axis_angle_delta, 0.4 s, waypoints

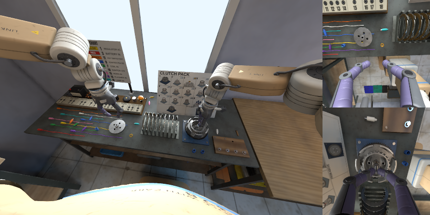R 456 -160 920, 0 0 -100, -100 1 0, 3, tips 0 -10 146, 0 10 146. L 369 282 1024, 0 0 -100, 0 -100 0, 28, tips 0 23 146, 0 -22 147. Base. Head 8 49. Camera 96 12 1439, 64 9 -76, 14 -99 0

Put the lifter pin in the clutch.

right position: 0.0 0.0 -0.8; rotation: 0.61 -0.79 0.05 0.2; gripper: 0.0; thumb: 0.0 0.7 -0.3; index: 0.0 -1.1 -0.5
left position: 0.0 0.0 0.0; gripper: 2.8; index: 0.0 -0.1 0.0
head: -0.1 0.0
